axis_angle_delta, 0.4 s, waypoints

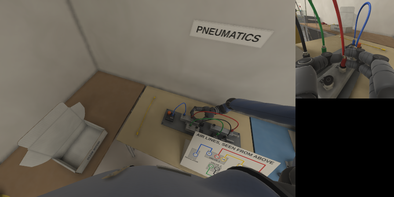R 586 -355 88, -18 97 -14, 98 19 4, 4, tips 0 -17 158, 15 8 160, -15 12 159. Base. Camera 128 -7 924, 60 2 -80, 2 -100 -1

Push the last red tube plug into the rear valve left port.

position: 0.0 0.0 -0.8; rotation: 0.96 -0.26 0.06 0.1; gripper: 0.0; thumb: 0.0 1.6 -0.9; index: 0.0 -1.5 -0.8; middle: 0.0 -1.1 -0.6
base: 0.0 0.0 0.0
